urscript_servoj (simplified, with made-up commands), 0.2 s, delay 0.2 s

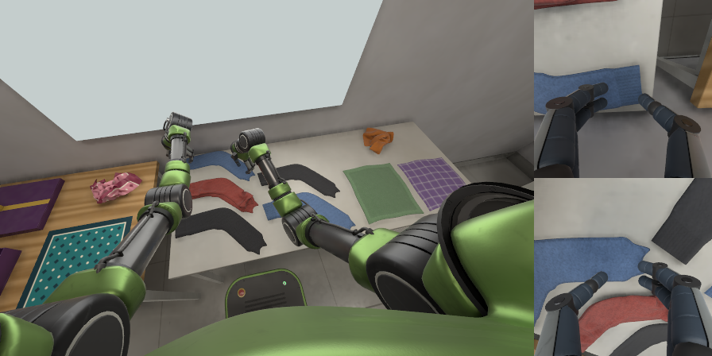R joints -19 26 85 17 -74 155, 637 0 857, 0 0 -100, -71 -70 0, 42, tips 0 -30 145, 12 29 147, -12 29 147. L joints -1 46 50 -40 -88 -98, 740 283 857, 4 0 -100, 13 99 0, 42, tips 0 30 145, 12 -29 147, -12 -29 146. Torso joints 578. Base. Head -11 57. Camera 104 -12 1570, 53 -10 -84, -19 -98 0
right: servoj([-0.3262, 0.4507, 1.4749, 0.2949, -1.2884, 2.7032])
right: rq_move(170)
right: set_thumb([0.000, -0.030, 0.145])
right: set_index([0.012, 0.029, 0.147])
right: set_middle([-0.012, 0.029, 0.147])
left: servoj([-0.0117, 0.7979, 0.8746, -0.6906, -1.5396, -1.7037])
left: rq_move(170)
left: set_thumb([0.000, 0.030, 0.145])
left: set_index([0.012, -0.029, 0.147])
left: set_middle([-0.012, -0.029, 0.146])
set_torso([0.578])
set_base([0.000, 0.000, 0.0000])
set_head([-0.1883, 0.9955])

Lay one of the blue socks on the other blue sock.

right: servoj([-0.3263, 0.4468, 1.4441, 0.2981, -1.2552, 2.6926])
right: set_index([0.012, 0.030, 0.146])
left: servoj([-0.0131, 0.8095, 0.8201, -0.6921, -1.5072, -1.6752])
left: rq_move(169)
left: set_thumb([0.000, 0.031, 0.145])
left: set_index([0.012, -0.028, 0.146])
left: set_middle([-0.012, -0.029, 0.147])
